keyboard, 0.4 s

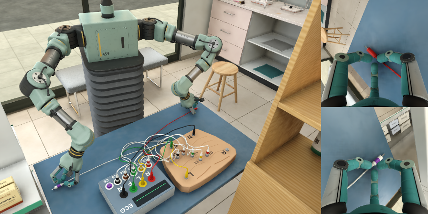R -387 910 634, -43 84 -34, -87 -27 42, 14, tips 0 -16 131, 13 7 131, -12 7 131. L 231 910 1177, 43 84 34, 21 27 -94, 13, tips 0 15 131, 12 -7 131, -13 -7 130. Base. Camera 929, 2 61 79, 100 -4 0

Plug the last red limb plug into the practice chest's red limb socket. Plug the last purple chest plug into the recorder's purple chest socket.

R> a2 f10 s2 x2 thumb 0 1 2 index 1 0 2 middle -1 1 2 L> d2 f11 w1 thumb 0 0 1 index 1 0 2 middle 0 0 2
